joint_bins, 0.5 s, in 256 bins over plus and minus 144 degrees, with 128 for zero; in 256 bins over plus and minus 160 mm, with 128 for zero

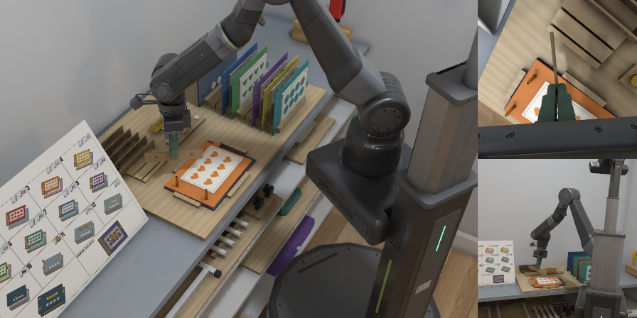R joints -63 44 86 13 49 -16, 311 442 897, -13 11 -99, 93 -32 -16, 2. Torso joints 474. Base. Camera -764 841 1961, 63 -35 -69, -49 -87 -1

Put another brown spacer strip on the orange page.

127 124 138 136 118 148 0 128 128 128 128
